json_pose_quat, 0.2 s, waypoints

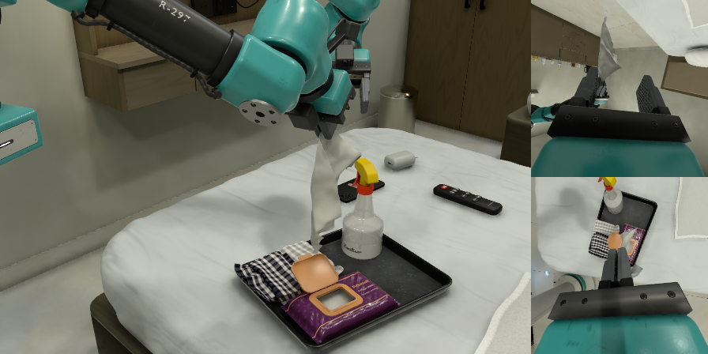R 743 231 881, 5 62 -79, 100 -9 0, 2. L 709 419 852, 31 -76 -58, 93 38 -1, 61. Camera 999 -498 1170, -40 81 -44, 90 43 -2
{"right": {"position": [0.743, 0.231, 0.881], "rotation": [0.223, -0.697, -0.637, -0.240], "gripper": 0.002}, "left": {"position": [0.709, 0.419, 0.852], "rotation": [0.379, 0.494, 0.739, -0.258], "gripper": 0.061}}

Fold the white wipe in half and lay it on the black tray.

{"right": {"gripper": 0.003}, "left": {"position": [0.709, 0.419, 0.851], "rotation": [0.378, 0.495, 0.738, -0.259]}}
